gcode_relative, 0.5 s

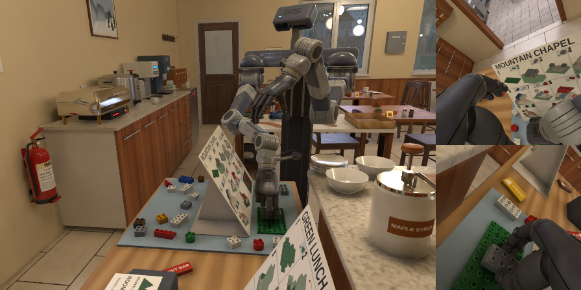R 660 41 46, 0 0 -100, 96 29 0, 26, tips 15 27 124, 24 68 125, 7 68 125, -10 42 56, -22 42 51. L 617 21 357, 0 0 -100, -64 76 0, 96, tips 15 12 123, 21 -106 124, 4 -106 125, -13 -107 122, -28 -104 102. Base. Camera 1532 240 548, -88 -39 -29, -40 92 -3

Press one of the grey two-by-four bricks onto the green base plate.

T1 G91 G1 X-0.1 Y-0.5 Z-7.1 A0.0 B0.1 C-0.5 S10.6
